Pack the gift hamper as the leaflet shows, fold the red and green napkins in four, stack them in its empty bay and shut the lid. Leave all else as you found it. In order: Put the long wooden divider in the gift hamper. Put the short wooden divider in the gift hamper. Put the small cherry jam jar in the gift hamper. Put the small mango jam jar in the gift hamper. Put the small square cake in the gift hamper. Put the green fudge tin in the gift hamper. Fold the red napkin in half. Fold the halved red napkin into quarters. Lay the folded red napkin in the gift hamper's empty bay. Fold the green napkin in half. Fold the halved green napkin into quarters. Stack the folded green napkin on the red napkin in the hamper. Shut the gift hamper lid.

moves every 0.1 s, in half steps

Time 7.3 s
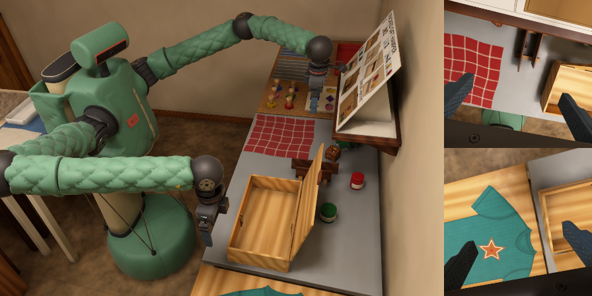C542 R474714405500600500530500595110e347645407 L569701528500600500470500405110e511665640

R498496504 L498498504
hold
R497496502
R494496499
R492496499
R489496498500498500500
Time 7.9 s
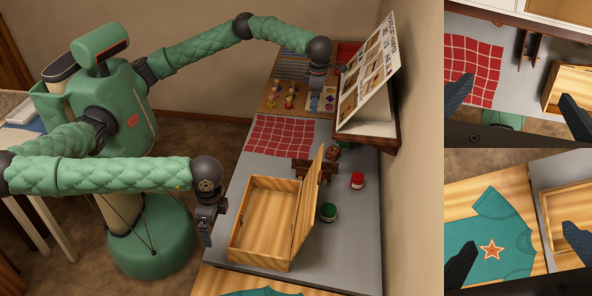C542 R474714404500600500530500595110e346645406 L569701528500600500470500405110e511665640

R486496498e511498502
R485496496500496500500e510494503
R483496497e508496501
R481496494500496500500e504500499
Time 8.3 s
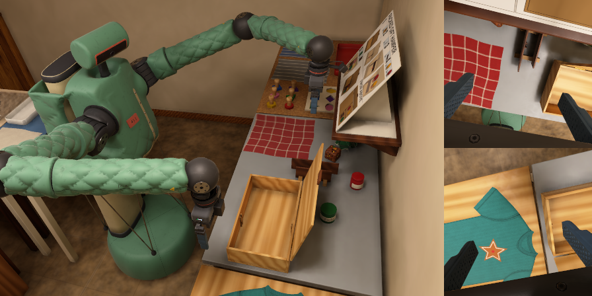C542 R471714403500600500528500596110e344645407 L569701528500600500470500405110e511665640

R478498493500496500500e502502499
R475498493500496500500e500502500
R474498491500496500500e499502498
R471498491501494502500e497502500
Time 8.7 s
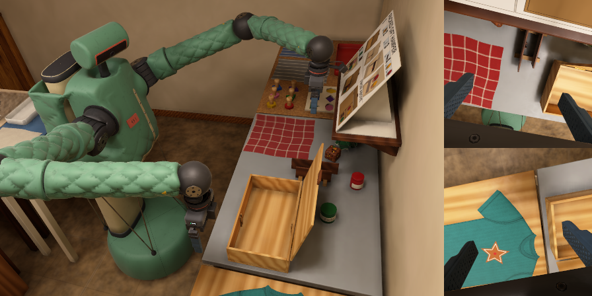C542 R466714400500600501525499597110e339646406 L569701528500600500470500405110e511665640

R469498490501494502500e497502500
R469500490501494502500e492504499
R466500490500492500500e492504499
R464502491500492500500e489504498
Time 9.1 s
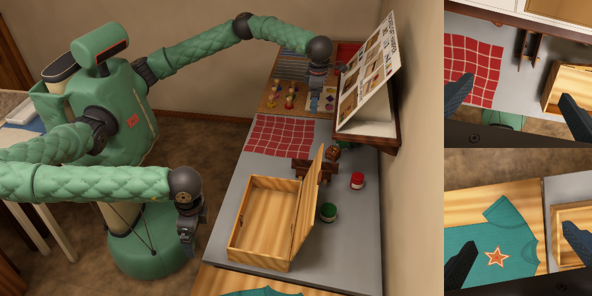C542 R460715398499600502520499598110e333647406 L569701528500600500470500405110e511665640

R464504491503492500500e489506498
R464504491503492500500e489506498
R461506490503490500500e486508498
R461506493503490500500e486510498
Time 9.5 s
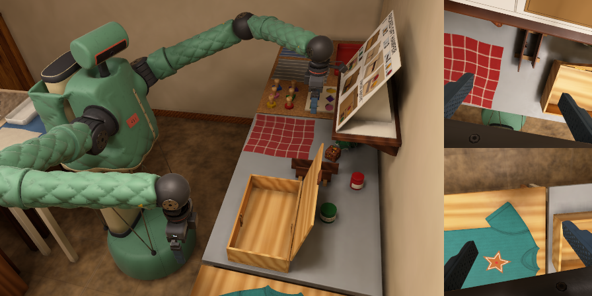C542 R452717395499600504513497599110e326650406 L569701528500600500470500405110e511665640

R459510494503490500500e486512498
R461512496503488500500e485514496
R459512497504486499500e482514495
R457514498506486501500e482516495
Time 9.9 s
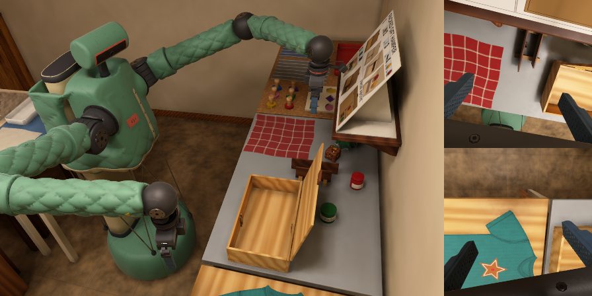C542 R444720394499600506505494600110e318653405 L569701528500600500470500405110e511665640

R458516500506486501500e484520494
R462518502504486499500e484522494
R463518504506486498500e484524494
R463520506506484498500e485528493
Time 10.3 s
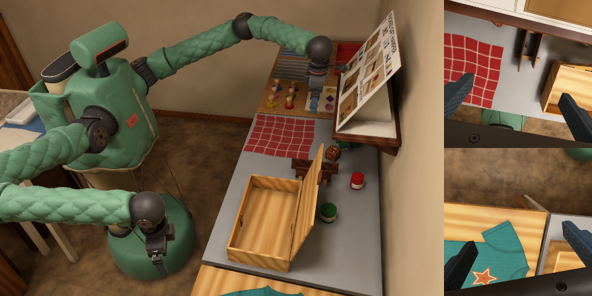C542 R436725393498599511494489599110e311658405 L569701528500600500470500405110e511665640

R464522508506482498500e484530491
R466524511506482498500
R469526515509482499500
R471526515509480499500e492544486
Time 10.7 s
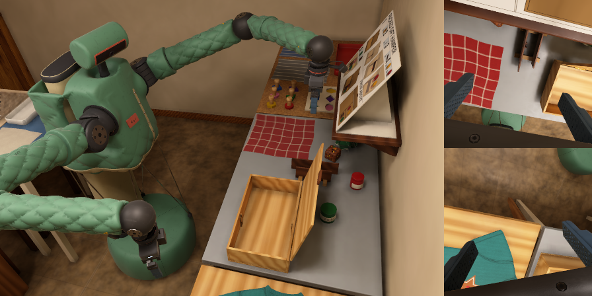C542 R429731395498599516481484597110e305664405 L569701528500600500470500405110e511665640

R473528517508478497500e490548485
R476528522508478497500e490550485
R477528526508478497500e494552485
R480528527509478496500e496556483
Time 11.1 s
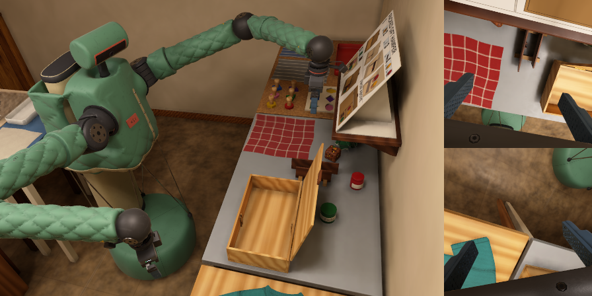C542 R424738399498598522465479591110e300671404 L569701528500600500470500405110e511665640

R483528529508476494500e499556484
R486530532508474494500e500560483
R489528532509474496500e506562481
R490526534508474494500e507560483
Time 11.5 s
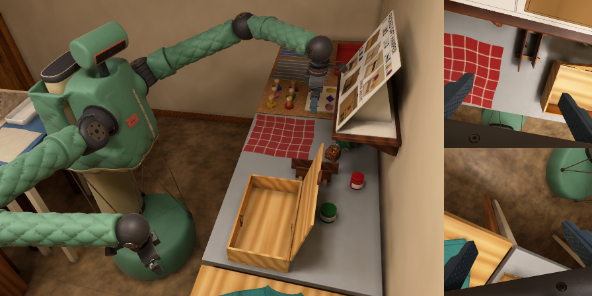C542 R421744405497596528448475581110e297680403 L569701528500600500470500405110e511665640

R493528539508474494500e507562483
R496524539508474494500e512560482
R497524541510472493500e515558482
R500522542509472491500e516556484
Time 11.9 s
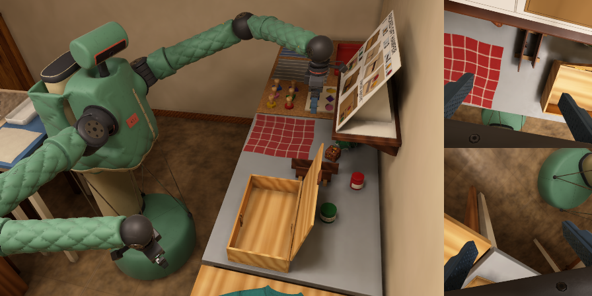C542 R421750412495594533433473569110e296689401 L569701528500600500470500405110e511665640

R501522543507470493500e520554483
R501520546507470493500e526550484
R502518545507470493500e529546485
R504516548509470491500e529546485
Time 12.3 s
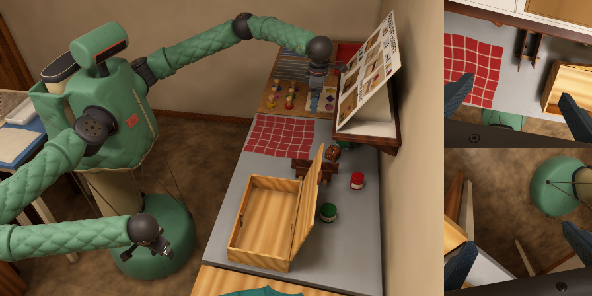C542 R421755421493593537418474551110e298697399 L569701528500600500470500405110e511665640

R506514547509468491500e529540485
R506512547507468493500e530540484
R503512547507470493500e534538486
R505508545507470493500e531534485
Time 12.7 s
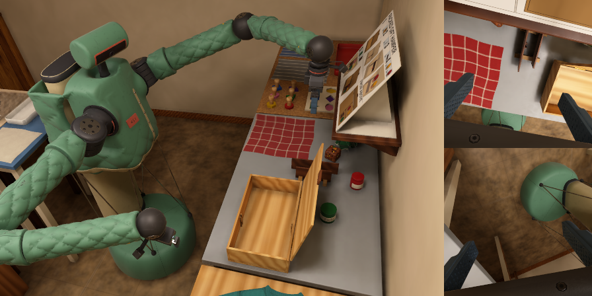C542 R422759430489591540407476529110e302704397 L569701528500600500470500405110e511665640

R506508547506470491500e534530486
R506506547506470491500e535524488
R504506544505470494500e540522487
R503504542505470494500e540522487
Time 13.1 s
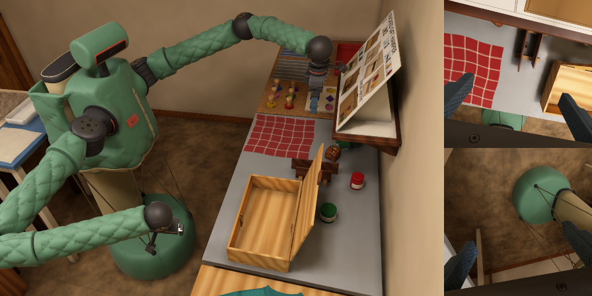C542 R424762440485590542402481506110e308709395 L569701528500600500470500405110e511665640

R504502544504470492500
R503500542504470492500
R501500540504472492500
R500500539504472492500
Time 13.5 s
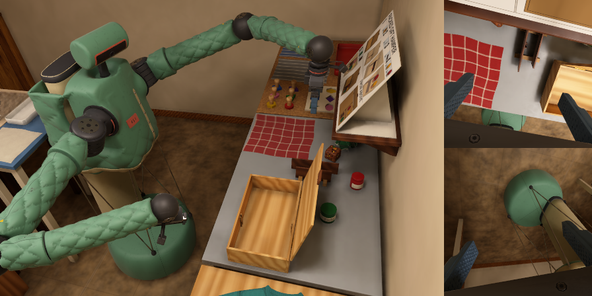C542 R425763450480589541403488481110e314712393 L569701528500600500470500405110e511665640

R501498536504472495500e538508491 Le502508482
R501496536504472495500e540504491
R499496540503468493500e544502489
R498498543503466493500e546502489
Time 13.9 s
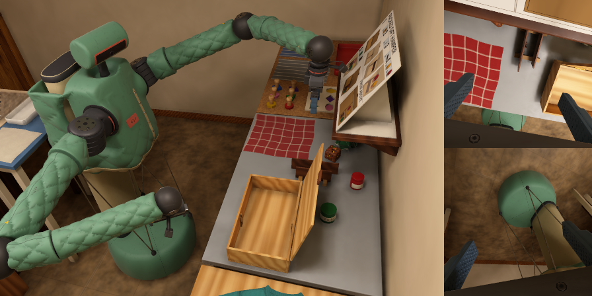C542 R425763455478589540406491466110e319712392 L569701528500600500470500405110e511665640

R499496537504470495500e541498493 Le502506482
R496496529502476496500e536498492
R496494525501476494500e534498493
R496496525502476496500e533494494 L497494502e502508482
